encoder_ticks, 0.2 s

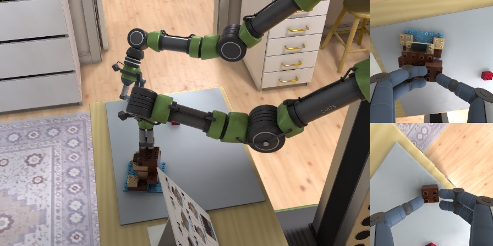R joints 24 36 54 39 -80 101, 672 -413 33, 0 0 -100, -63 -77 0, 24, tips 0 -21 130, 12 20 131, -12 20 131. L joints -19 42 63 41 -98 104, 652 -53 146, 0 -1 -100, -23 -97 1, 15, tips 0 16 129, 12 -15 130, -12 -15 131. Torso joints 692. Base. Camera 733 989 1200, -14 -72 -68, -98 19 0
2325,2462,2661,2494,1134,3202,24,0,-21,130,12,20,131,-12,20,131,1832,2522,2767,2513,938,3229,15,0,16,129,12,-15,130,-12,-15,131,692,0,0,2048

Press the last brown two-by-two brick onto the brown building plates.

2324,2465,2642,2496,1147,3193,18,0,-16,130,12,16,131,-12,15,131,1836,2520,2758,2525,946,3220,0,0,4,122,12,-7,126,-12,-7,126,692,0,0,2048
